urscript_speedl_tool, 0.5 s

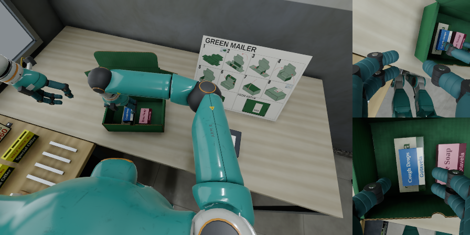R -213 607 364, -1 98 18, 100 1 -2, 53, tips 0 -35 145, 12 35 147, -12 34 147. L -391 488 339, 28 95 17, 95 -30 13, 30, tips 0 23 144, 12 -24 146, -12 -23 146. Base. Camera 706, 1 88 47, 100 -1 0

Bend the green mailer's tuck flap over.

speedl(in_tool([0.034, 0.127, -0.172, 0.33, -0.24, 0.43]), a=5) # right
rq_move(178) # right
set_thumb([0.000, 0.016, 0.000]) # right
set_index([0.000, -0.017, 0.000]) # right
set_middle([0.000, -0.015, 0.000]) # right
speedl(in_tool([0.059, 0.073, -0.032, -0.34, -0.38, -0.73]), a=5) # left
rq_move(194) # left
set_thumb([0.000, -0.003, 0.001]) # left
set_index([0.000, 0.001, 0.000]) # left
set_middle([0.000, 0.002, 0.000]) # left
set_base([0.000, 0.000, 0.000])
